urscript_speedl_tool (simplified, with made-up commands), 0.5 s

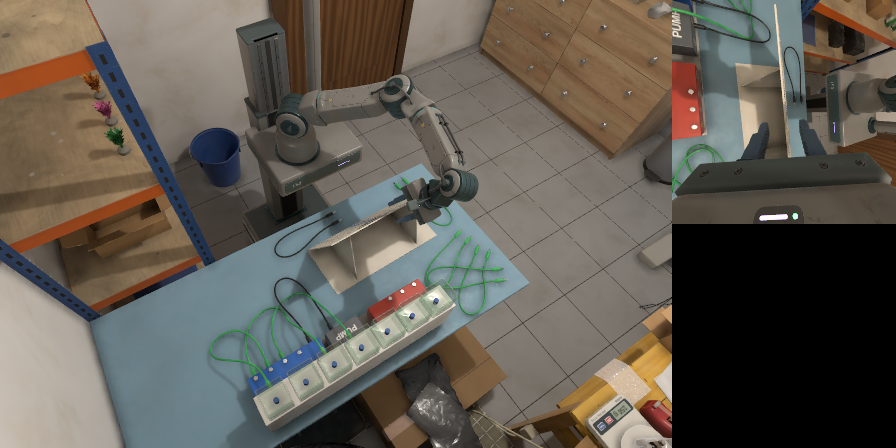R 189 964 654, -51 83 23, -47 -49 73, 43. Base. Camera 1266, 2 84 53, 100 -2 0

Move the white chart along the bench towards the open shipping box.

speedl(in_tool([-0.021, 0.002, 0.061, 0.00, 0.01, -0.01]), a=5)
rq_move(184)
set_base([0.000, 0.000, 0.000])
